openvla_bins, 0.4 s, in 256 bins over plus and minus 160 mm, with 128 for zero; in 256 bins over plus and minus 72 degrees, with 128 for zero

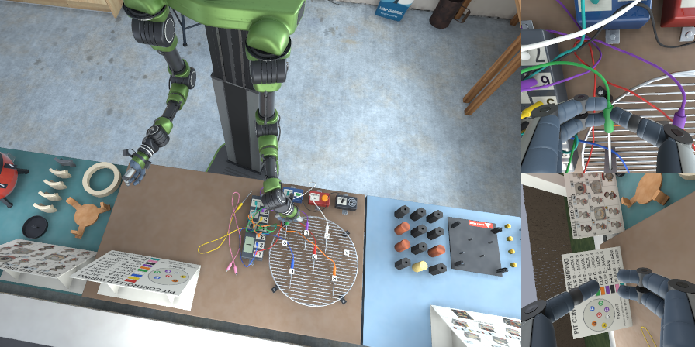R -545 47 1382, -46 86 24, 17 -19 97, 22, tips 0 -20 129, 12 20 131, -12 19 131. L 123 209 1515, 1 39 92, 96 25 -12, 4, tips 0 11 126, 12 -10 129, -12 -10 130. Base. Camera 2389, 0 -41 -91

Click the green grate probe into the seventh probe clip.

128 128 128 128 128 128 45 128 128 128 128 128 128 128 128 128 127 134 125 128 128 128 0 128 128 128 128 128 128 128 128 128 128 128 128
